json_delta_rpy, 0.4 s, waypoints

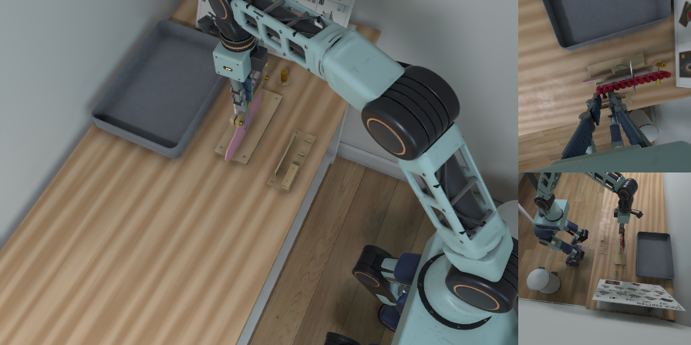R 571 -167 985, 0 0 -100, 2 -100 0, 18. Base. Camera 262 346 1825, 22 -39 -89, -90 -44 -3

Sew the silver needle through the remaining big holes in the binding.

{"arm": {"position": {"x": -12.2, "y": -12.0, "z": 13.5}, "rotation": {"roll": 0.2, "pitch": -5.2, "yaw": 0.0}, "grip": 0.19}, "base": {"forward": 0.1, "left": 0.0, "turn_left": 0.0}}
